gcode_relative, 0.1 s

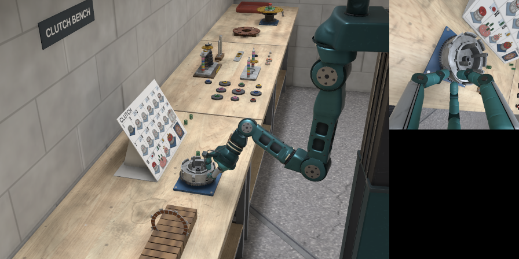R 453 -105 938, 50 -37 -79, -20 -93 31, 20, tips 0 -20 153, 13 8 151, -17 10 153. Base. Camera 304 1362 1905, 13 -87 -47, -99 -13 -2

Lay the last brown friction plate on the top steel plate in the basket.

G91 G1 X-0.6 Y0.2 Z-1.8 A0.0 B0.0 C0.0 S21.8
